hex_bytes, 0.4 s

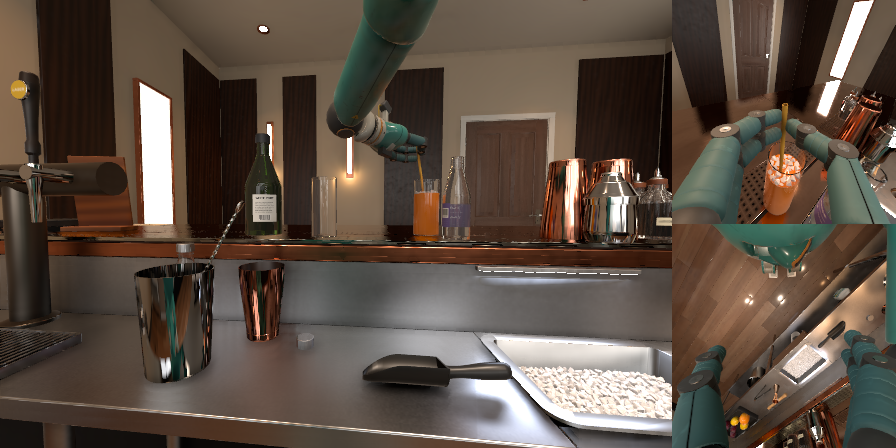R 152 -258 37, 0 100 0, -62 0 78, 126, tips 0 -75 146, 12 74 147, -12 74 147. L 199 -146 650, 77 14 62, 63 -10 -77, 2, tips 0 10 145, 12 -9 146, -12 -10 146. Camera 58, 0 5 100, 100 0 0

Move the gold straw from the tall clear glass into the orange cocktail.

8008008008008008000008008008008008008008008008006C77E8824800800800FFF800800800800800800800800800
